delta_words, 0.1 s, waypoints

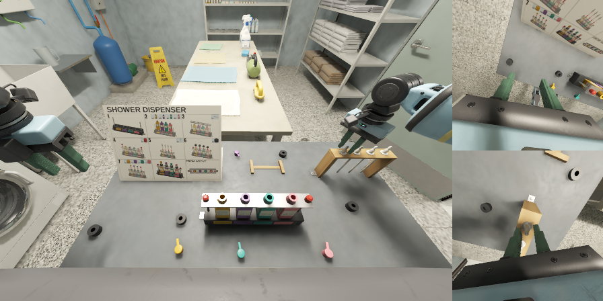R 425 387 364, 0 100 0, -51 1 86, 25. L -357 278 199, 1 100 1, 99 -1 15, 52. Base. Head 0 48. Camera 1333, 0 74 67, 100 0 0

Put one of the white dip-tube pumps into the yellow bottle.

R left 1 down 8 near 1 tipaway 0 open 1 L right 0 tipaway 0 B499500500 E497497
